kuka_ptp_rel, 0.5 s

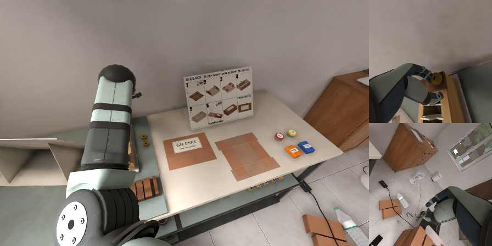R joints 123 19 0 62 15 -15 -3, 687 -418 216, 9 -5 -99, 89 -44 10, 6, tips 13 26 105, 13 52 106, 5 37 62, -8 34 55. L joints 122 41 -39 69 9 -17 37, 358 740 118, -1 0 -100, 3 -100 0, 38, tips 12 -15 105, 19 -68 106, 5 -63 105, -8 -34 55. Torso joints 747. Base. Head 42 45. Camera 113 57 683, 52 48 -71, 68 -74 0

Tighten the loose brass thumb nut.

R: PTP_REL {A1 0.58, A2 -0.06, A3 -0.04, A4 0.84, A5 0.15, A6 0.39, A7 0.04}
R: GRIP(6.3)
L: PTP_REL {A1 -8.50, A2 3.09, A3 4.38, A4 -14.97, A5 -0.73, A6 -8.22, A7 0.64}
L: GRIP(33.3)
L: SET_index({index_x 0.0, index_y -0.1, index_z -0.7})
L: SET_middle({middle_x 0.6, middle_y 1.8, middle_z -0.1})
SET_base({forward 0.0, left 0.1, turn_left -0.01})
